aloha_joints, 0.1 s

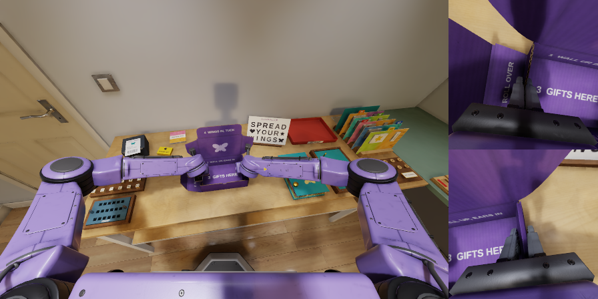R joints 79 33 71 100 21 69 60, 563 -99 838, 55 3 -84, 13 -99 5, 21. L joints 82 36 70 103 32 77 66, 519 120 834, 36 5 -93, 13 -99 0, 7. Torso joints 789. Base. Head 0 50. Camera 124 -2 1501, 64 0 -77, 0 -100 0
[1.428, 0.623, 1.226, 1.798, 0.566, 1.342, 1.157, 0.07, 1.385, 0.583, 1.239, 1.737, 0.363, 1.213, 1.046, 0.22, 0.789, 0.000, 0.000, 0.000, 0.000, 0.874]

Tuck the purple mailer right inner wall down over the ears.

[1.414, 0.617, 1.222, 1.779, 0.570, 1.331, 1.155, 0.00, 1.378, 0.568, 1.230, 1.719, 0.349, 1.222, 1.049, 0.17, 0.788, 0.000, 0.000, 0.000, -0.002, 0.874]
